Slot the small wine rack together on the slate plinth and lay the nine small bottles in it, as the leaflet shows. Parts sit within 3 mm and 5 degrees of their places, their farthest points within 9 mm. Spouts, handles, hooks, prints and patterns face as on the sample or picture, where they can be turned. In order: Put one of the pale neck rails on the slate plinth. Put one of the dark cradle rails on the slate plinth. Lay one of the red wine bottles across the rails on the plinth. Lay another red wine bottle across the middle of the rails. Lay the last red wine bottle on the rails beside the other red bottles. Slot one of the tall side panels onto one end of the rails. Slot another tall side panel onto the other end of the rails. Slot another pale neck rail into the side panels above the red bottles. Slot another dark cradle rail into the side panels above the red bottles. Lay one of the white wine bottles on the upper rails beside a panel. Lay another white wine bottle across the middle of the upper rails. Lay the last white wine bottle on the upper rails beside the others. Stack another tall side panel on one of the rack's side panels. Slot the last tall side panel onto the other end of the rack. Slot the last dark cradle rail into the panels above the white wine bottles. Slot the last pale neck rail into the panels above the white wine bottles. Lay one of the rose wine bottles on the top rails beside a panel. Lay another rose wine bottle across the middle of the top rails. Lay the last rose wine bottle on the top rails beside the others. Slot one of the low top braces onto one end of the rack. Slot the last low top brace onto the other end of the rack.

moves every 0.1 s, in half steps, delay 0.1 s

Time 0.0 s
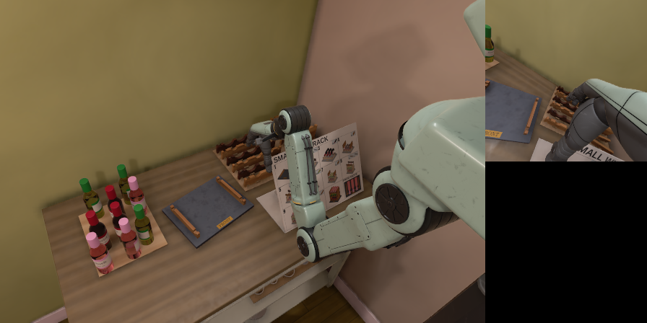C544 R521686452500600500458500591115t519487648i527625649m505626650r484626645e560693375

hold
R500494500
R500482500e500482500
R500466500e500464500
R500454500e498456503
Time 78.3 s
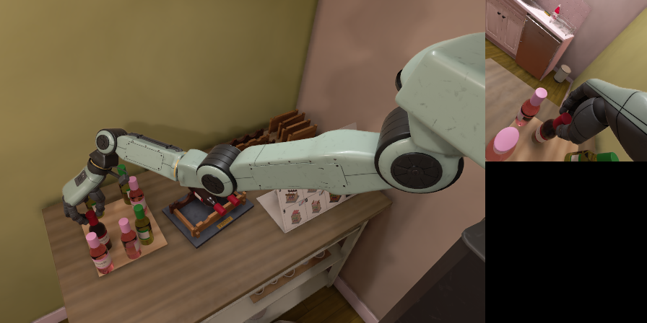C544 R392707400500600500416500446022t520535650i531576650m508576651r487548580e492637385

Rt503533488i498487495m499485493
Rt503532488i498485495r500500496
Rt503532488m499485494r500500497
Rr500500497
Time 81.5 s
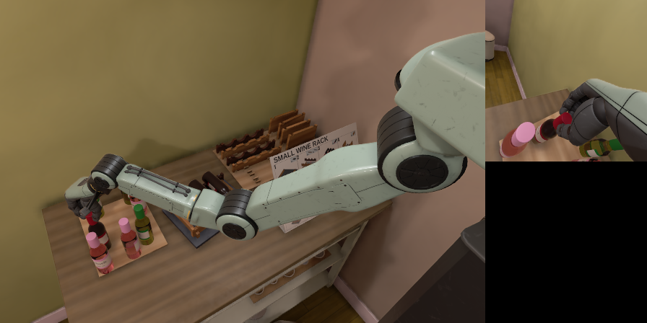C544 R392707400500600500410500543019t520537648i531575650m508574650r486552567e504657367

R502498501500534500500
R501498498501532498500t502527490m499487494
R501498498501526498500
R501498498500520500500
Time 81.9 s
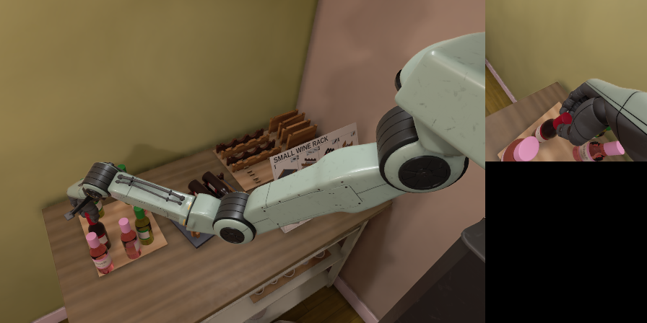C544 R392707400500600500424500565019t520537648i531575650m508574650r486552567e502656364

R502498501500514500500
R502498501500508500500t501514496i499493498m500493497
Rt501500500i500499500m500499500
R500498500t500499500i500501500m500501500
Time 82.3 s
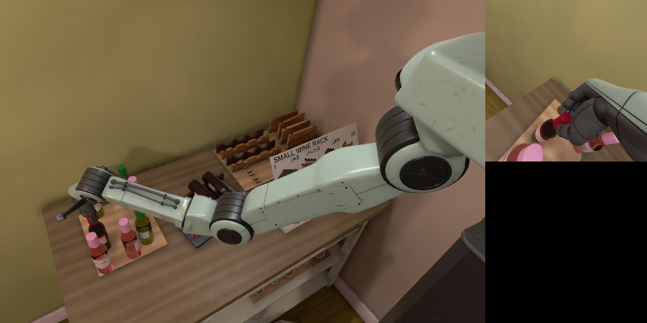C544 R392707400500600500432500573019t520537648i531575650m508574650r486552567e500655363

hold
Rt500500499i500501500m500501500
Ri500501500m500501500
Rt500496500i500505500m500505500r500500501
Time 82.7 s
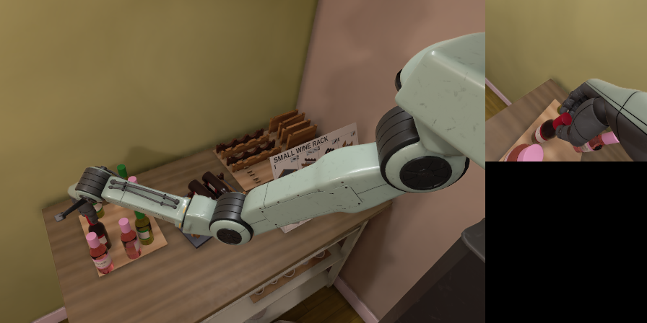C544 R392707400500600500432500573023t520534648i531577650m508576650r486552567e500655363

Rt499492501i500509500m500510500r500498505
Ri500507500m500508500r501497508
Rr501497508
Rt500499500r500499506
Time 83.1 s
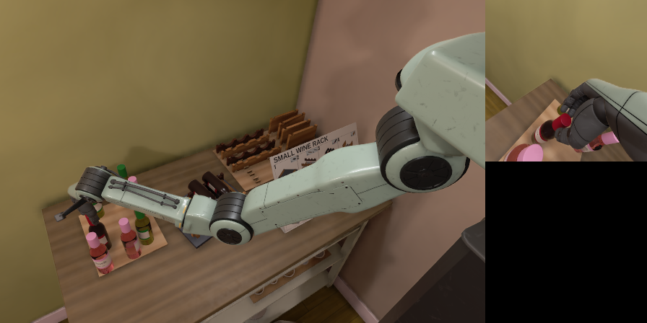C544 R392707400500600500432500573038t519527649i531584650m508584650r486550572e500655363

Rt500501500r500500504
Rr500500503
hold
hold
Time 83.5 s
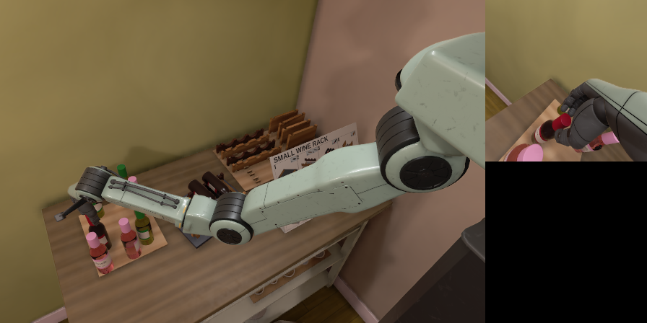C544 R392707400500600500432500573039t519527649i531585650m508585650r487548579e500655363

R502488501t500497500i500503500m500503500
R505478503497498501500t500494500i500506500m500506500
R508480513490494508500t500490500i500509500m500509500
R516490523484490513500i500508500m500508500
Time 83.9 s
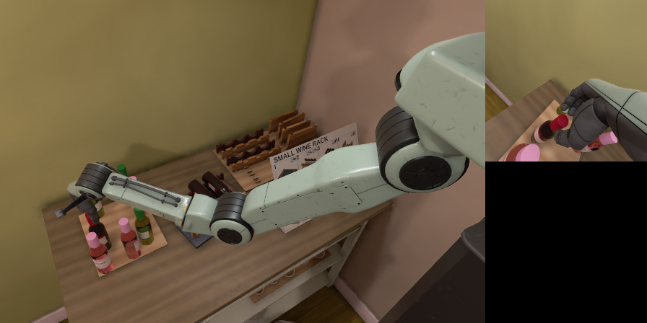C544 R392704400499600498431501572047t519523649i531589650m508589650r487548579e500655363

R520500528478486514500
R519504530477484516500
R517508528476486518500
R515512525475486519500
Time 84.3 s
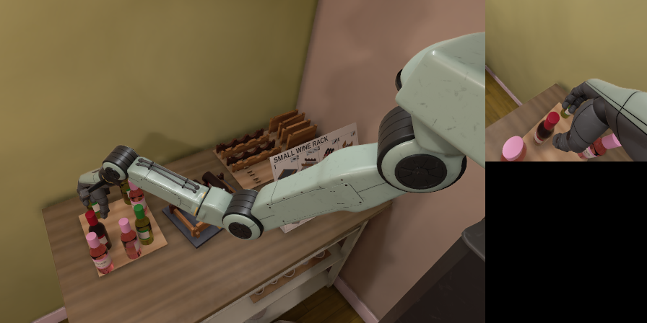C544 R396704406488598481424503564059t519517649i531595650m508596650r487548580e508660370

R513514523475486519500
R512516525476486518500
R511516522478488519500
R510516521478490519500
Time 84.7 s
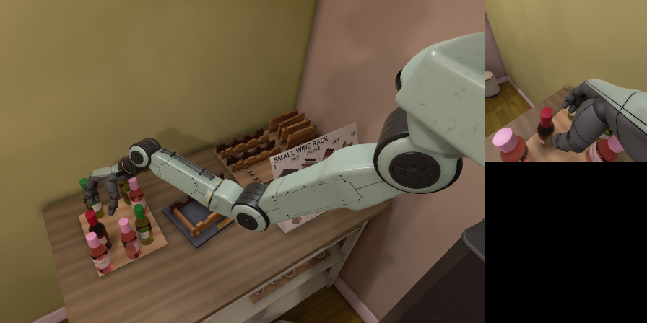C544 R398707410478590462416503555059t519517649i531596650m508596650r487548580e513662377

R507516514482492516500
R504514508485494514500
R499516497492496509500
R496516492
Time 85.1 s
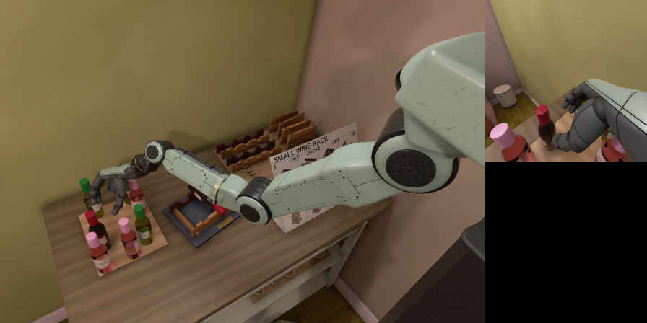C544 R399710412471581449413500549060t519517649i531596650m508596650r487548580e516662383

R496512492
hold
hold
hold
R501500498
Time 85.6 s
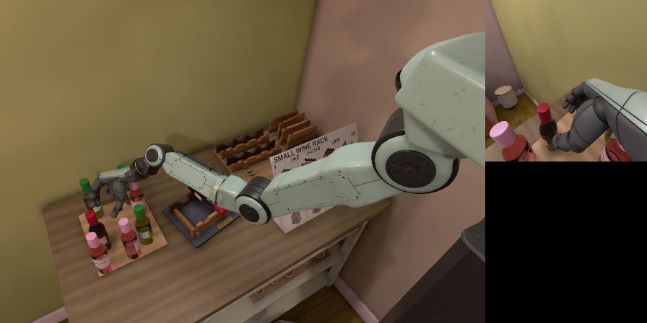C544 R398712411471581449413499549060t519517649i531596650m508596650r487548580e516661383

R499502497
R494512491500498500500
R488522482
R486532478
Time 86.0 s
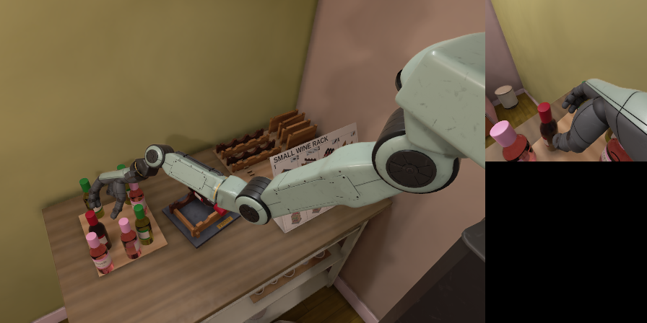C544 R398713410471581449413499549060t519517649i531596650m508596650r487548580e515661383

R487536477
R488538475
R489536478500500500500
R489530480
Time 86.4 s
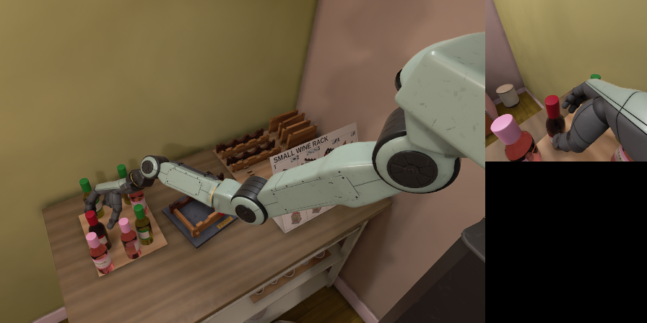C544 R395721404471581448412500548060t519517649i531596650m508596650r487548580e513660381

R491522484
R498512492
hold
R500500500
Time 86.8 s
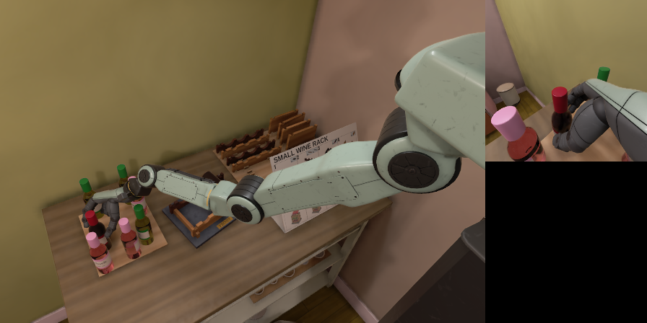C544 R393726401471581448412500548060t519517649i531596650m508596650r487548580e510658380

R500500500t500505500i500498500m500498500
Rt500508500i500495500m500494500
Rt500511500i500491500m500491500
Rt500511500i500490500m500489500
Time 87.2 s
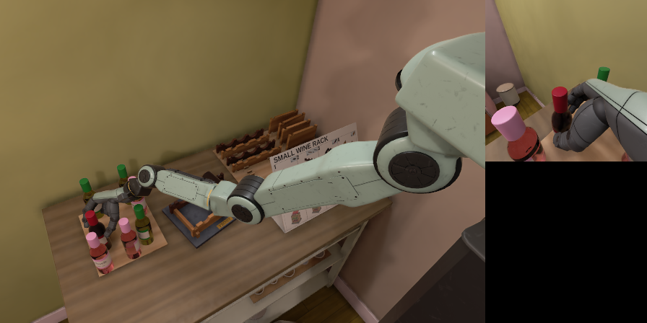C544 R393726401471581448412500548054t519521649i531594650m508594650r487548580e510658380

Rt500509500i500489500m500489500
Rt501504499i500498500m500498499
Rt502517495i499492498m500495497r500501497
Rt503530490i498487496m500490495r500500496
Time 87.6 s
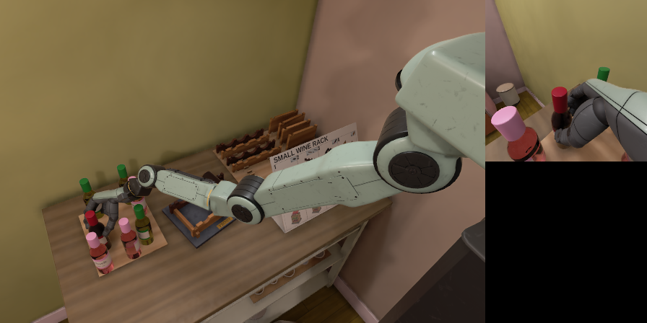C544 R393726401471581448412500548040t519526650i531586651m508584651r487548580e510658380

R500498500t503532490i498484496m500487495
R500488500t503533490i498481496m499484495r500500497
R500476500t504532490i498480495r500500497
R499466502r500500497
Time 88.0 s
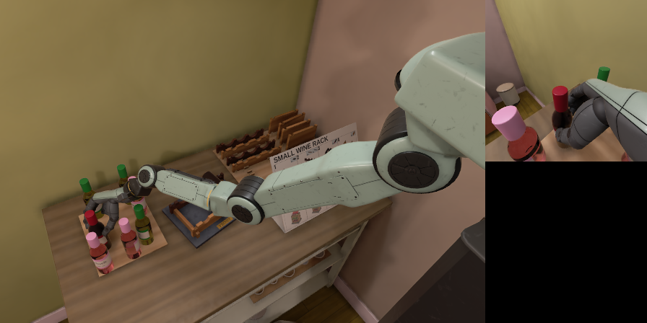C544 R393726401471581448412500548037t519529648i531587650m508585649r487548575e511659380

R502462501t504530491i498483496m500486496r500501497
R502468501t505533489i498482495m500485495r500501497
R502478501r500501497
R500488500r500501497
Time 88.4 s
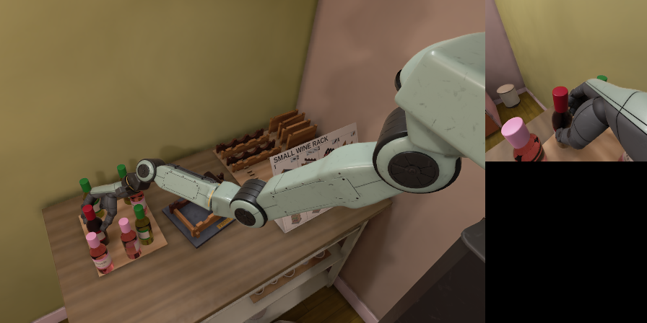C544 R393719401471581449412500548037t518529648i531586650m508584650r487549571e513661379

hold
R500498500
Rr500502499
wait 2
R503484502503496499500
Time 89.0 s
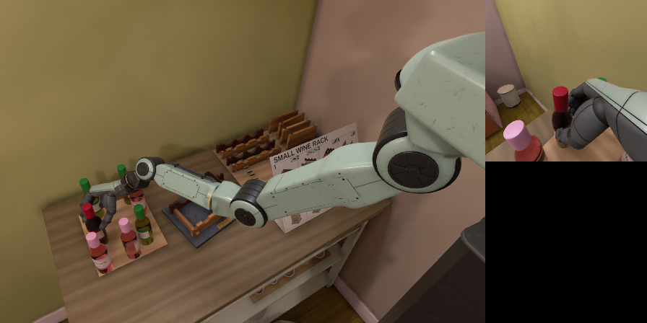C544 R393718401471581448412500548037t519529648i531586650m508584650r487552568e513661379

R508470503509494501500
R517458507515490503500t505532490
R528452509522484503500
R536442515527480504500
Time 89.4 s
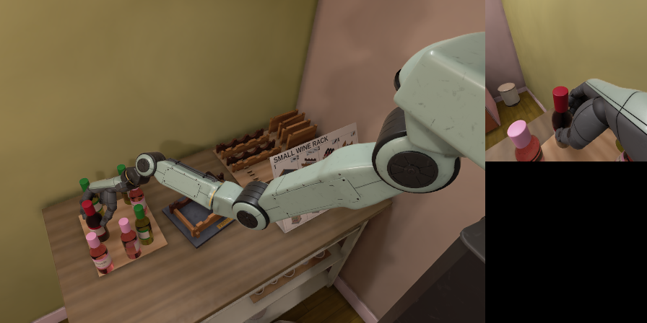C544 R395713402473584453410496544037t519529648i531586650m508584650r487552568e515662379

R543440515529478503500
R546438514529478503500
R547440513528478502500
R547442513528478502500
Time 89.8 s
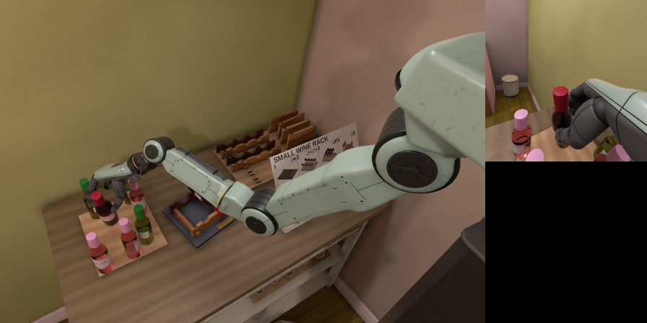C544 R404700406477592469405485528037t519529649i531586650m508584650r487552568e521667377

R550446512529478503500
R550450508529478503500t505531490m500487495
R551456503529478503500
R551466503529478503500
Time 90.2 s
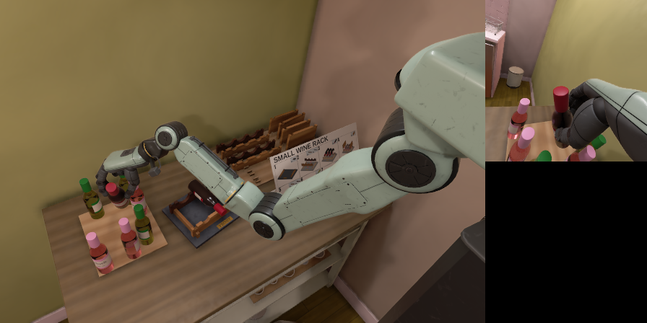C544 R415689409478597487403479508037t520529649i531586650m508584650r487552568e526670376

R554482503529478500500
R554500506530480499500
R558516508530480499500
R558530511530478499500
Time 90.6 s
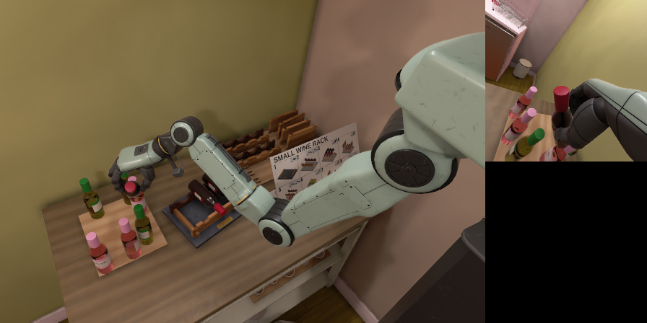C544 R427685411477597506403478487037t521529649i532586650m508584650r487552568e532674374

R555538516530480499500
R553540519530482499500t503532490
R549540521531482497500
R544540520533482498500
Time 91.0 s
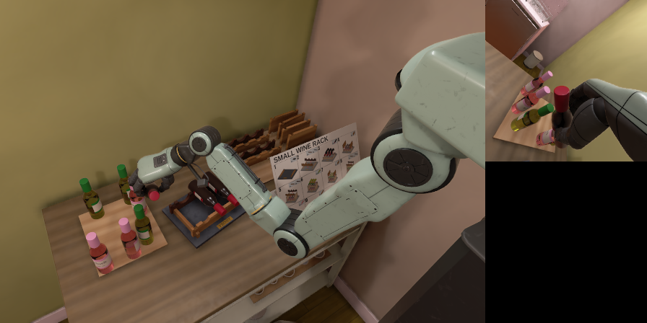C544 R439693415475594525407484468037t521529649i532586650m508584650r487552568e543678369

R544538518532482500500
R544538518532484500500
R543538519533484498500
R543540519533484498500
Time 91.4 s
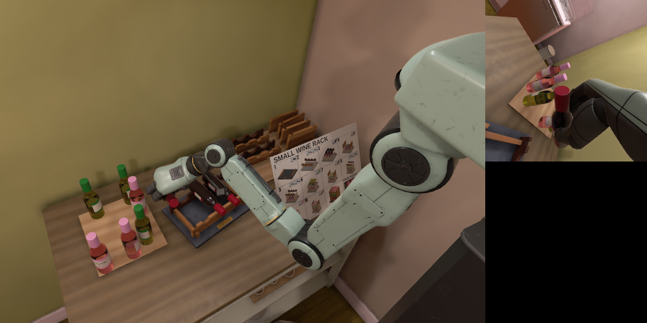C544 R448702421471585544412495453037t521529649i532586650m508584650r487552568e552682363

R540540520533484498500
R538540519533484498500
R538542516533484498500
R536542515533484498500
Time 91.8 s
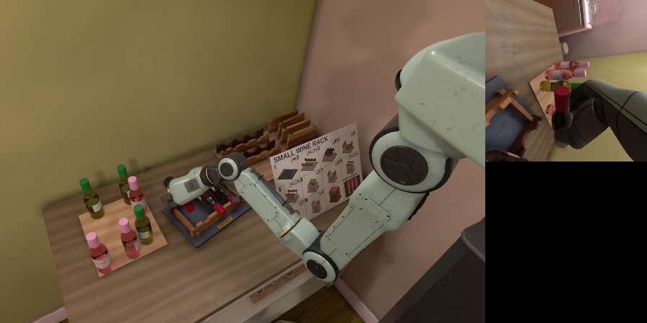C544 R457710426466572560419509442037t521529649i532586650m508584650r487552568e561683356

R535540516532484500500
R530538513530486499500t502532490
R523538509527488499500
R515538506520492499500
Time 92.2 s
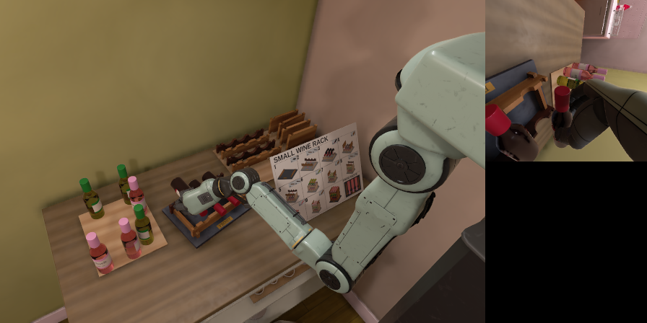C544 R464719430458557571426524437037t521529649i532586650m508584650r487552568e568684350

R509538501511496498500
R503534499506498499500
R501528498
R501514498
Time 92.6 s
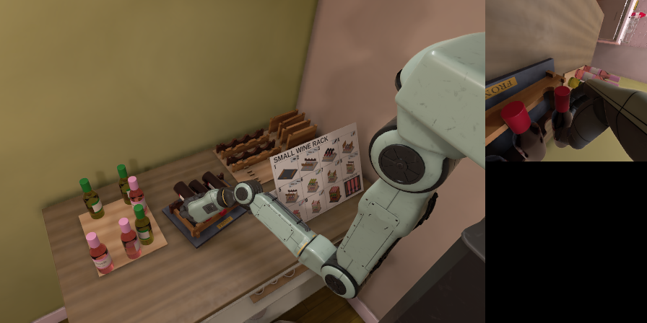C544 R466728431455550574429531437037t520529649i532586650m508584650r487552568e571684348

R501502498
R500498500
hold
hold
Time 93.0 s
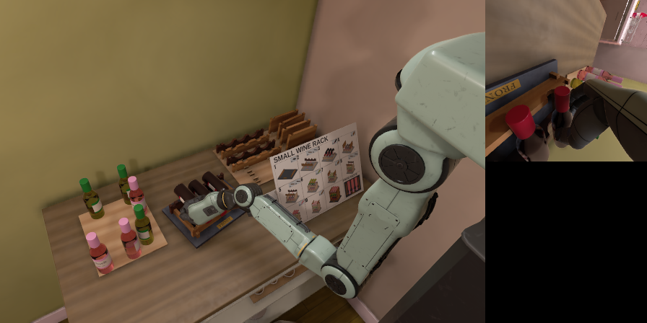C544 R466730431455550574429531437037t520529649i532586650m508584650r487552568e571684348

hold
R500506500499496502500
R500512500497494501500
R502514501498496499500
R502514501
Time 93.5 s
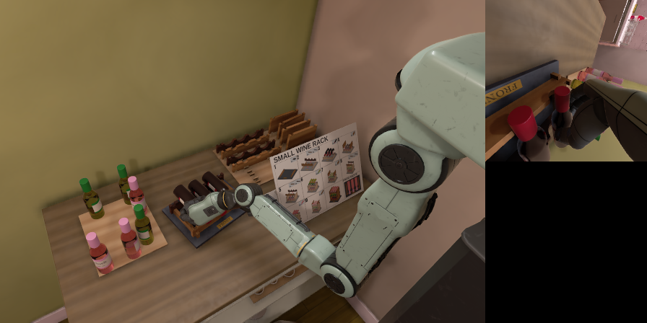C544 R466731431454551573431530435037t520529649i532586650m508584650r487552568e570684348

R501512498
R501508498
R501506498
R500504500
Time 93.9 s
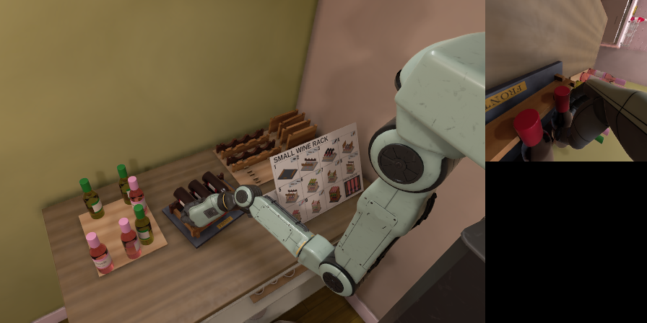C544 R466734431453551572431531434037t520529649i532586650m508584650r487552568e570684349

R500502500
hold
hold
Rt501516496i498491498m500493498
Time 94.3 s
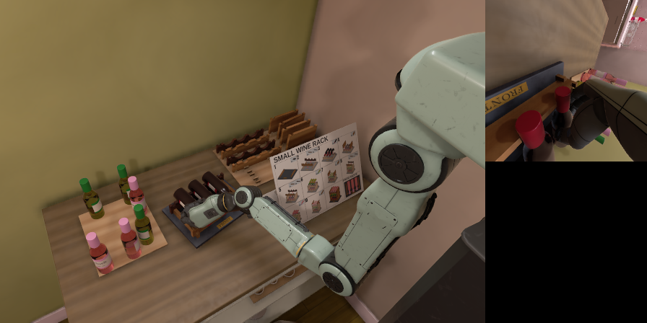C544 R466735431453551572431531434037t520529649i532586650m508584650r487552568e570684349

Rt501500500i500500501m500499500
Rt500499500i500501500m500501500
hold
Rt500500499i500501500m500501500
Ri500501500m500501500
Rt500496500i500505500m500505500r500500501
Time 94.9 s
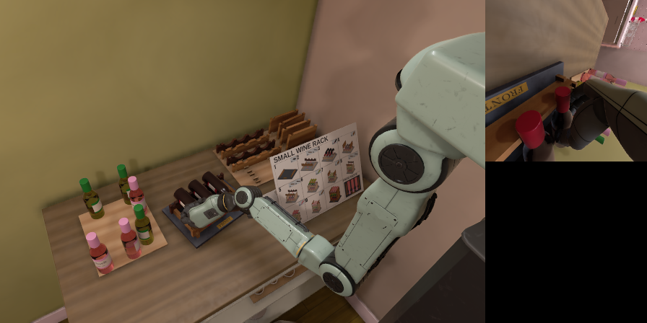C544 R466735431453551572431531434042t520526649i532588650m508586650r487552568e570684349

Rt500491500i499507499m500508499r500498505
Rt500493501i499505500m500506500r500499506
Rt500497500i499503500m500502500r500499506
R501498498i500502500r500499506
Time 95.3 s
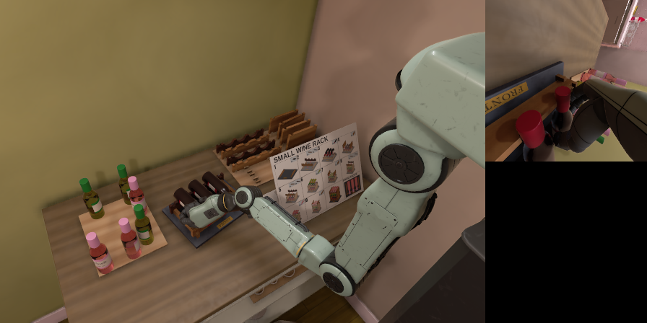C544 R466735431453551572431531434055t520519648i531594650m508593649r487551572e570684349

R509492487r500498505
R517482475t500503500i500499500m500498500r500498504
R523474467497500501500t500506500i500494500m500495500
R527466468496504502500t500509500i500491500m500492500
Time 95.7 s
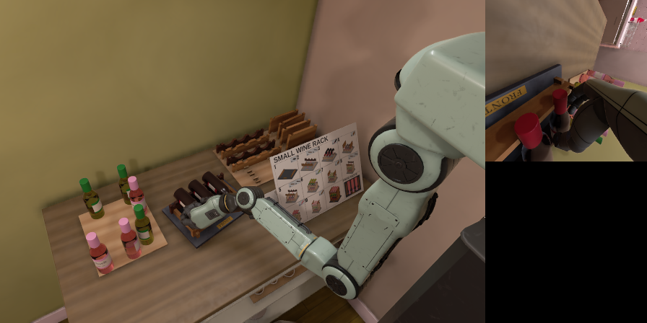C544 R468733428453551572431531434054t520520648i530595650m508592650r487549578e572684346

R527454485491512506500t499510500i500489500m500490500r500500501
R526446508486520510500t499510500i500489500m500489500
R527446535484528509500t500508500i500489500m500495500
R528454558484532509500t500502500i500495500m500495500
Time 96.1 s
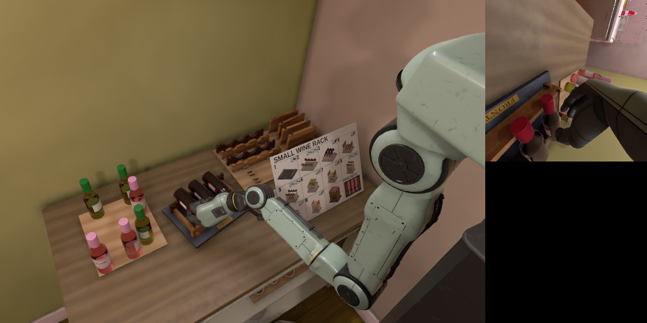C544 R474723425457554572425523439032t519531649i531583650m508581650r487548580e577684341

R528468577486532507500t500502500i500496500
R526478586488534507500t500503499m500496499r500500499
R526486593489534505500t500499500i500499500m500499500r500500499
R526490597491534503500t500501500i500499500r500499500
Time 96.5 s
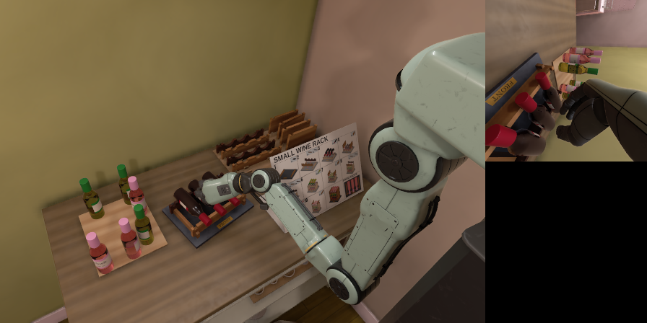C544 R481716441472561575410512457022t519535648i531576650m508576650r487548580e573684345

R526494600492534502500t500505499i500497499m500498499r500500499
R526496600491534503500t500500501i501500500m500501500r500500501
R526498600492534504500t500500501i500501500
R526498600493534503500t500498501r500500501
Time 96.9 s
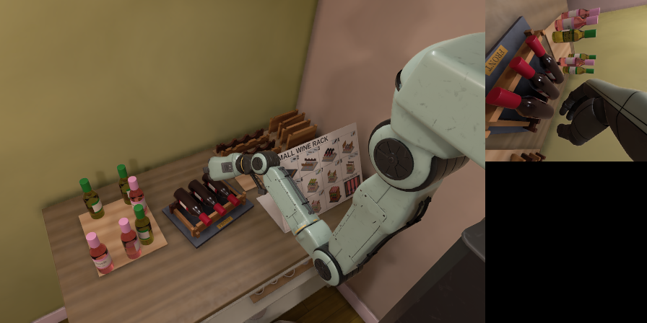C544 R488715463490566574402506481017t520538648i531574649m508575649r487548579e566684356

R529498600492532504500
R530498598492532504500
R533498597492534504500
R536498597494532505500
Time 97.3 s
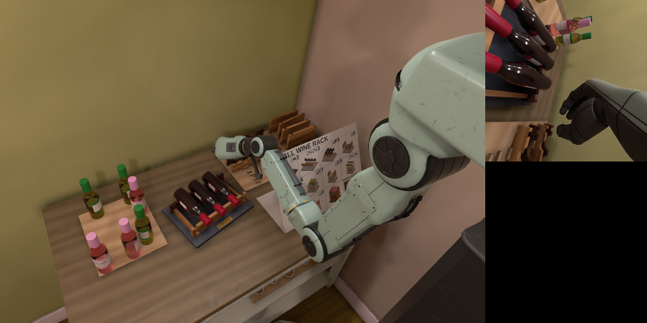C544 R495714485506571570400503506021t519536649i531576650m508576650r487548580e560681370

R545496594493530507500
R554494588492530509500
R563490582492528509500
R570488574492524509500
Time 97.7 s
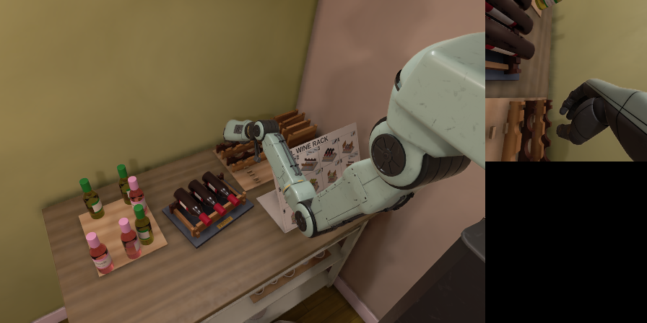C544 R506714506518576562405498530021t519536649i531576650m508576650r487548580e556676385

R576488569492522509500
R579486566492522509500
R580486564492522509500
R582486561492522509500
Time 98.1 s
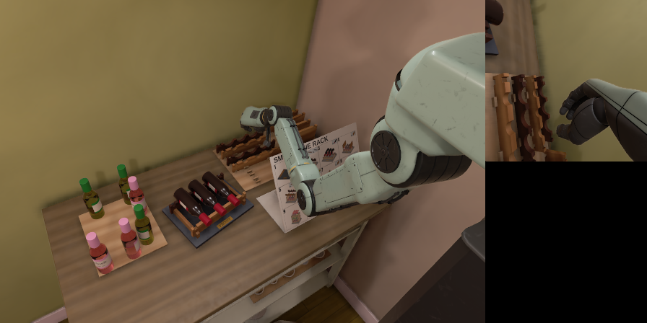C544 R523711522523582553412494547021t519536649i531576650m508576650r487548580e559671397

R583484559490522508500
R585484560490522508500
R585484560492524509500
R586484559492524509500
